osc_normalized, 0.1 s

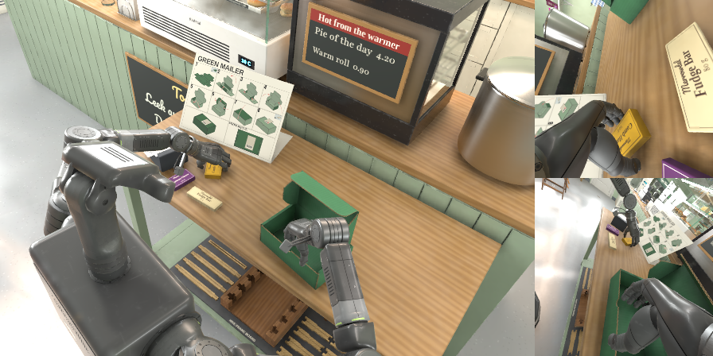R 466 -40 930, 0 0 -100, 34 94 0, 62, tips 15 8 124, 21 85 125, 4 85 125, -13 85 122, -27 88 109. L 576 470 817, 31 30 -90, -70 71 0, 71, tips 15 -4 124, 21 -91 125, 4 -89 125, -12 -92 122, -28 -92 108. Base. Camera -113 -475 1896, 52 50 -70, 73 -69 5

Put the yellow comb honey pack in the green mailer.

[0.000, 0.000, 0.000, 0.000, 0.000, 0.000, -0.30, 0.000, 0.000, 0.000, 0.000, 0.000, 0.000, 0.000, 0.000, 0.000, 0.000, 0.000, 0.000, 0.000, 0.000, 0.000, 0.000, 0.000, 0.000, 0.000, 0.000, 0.000, -0.29, 0.000, -0.008, 0.000, 0.000, 0.007, 0.000, 0.000, 0.008, 0.000, 0.000, 0.006, 0.000, 0.001, 0.010, 0.000, 0.000, 0.000, 0.000]
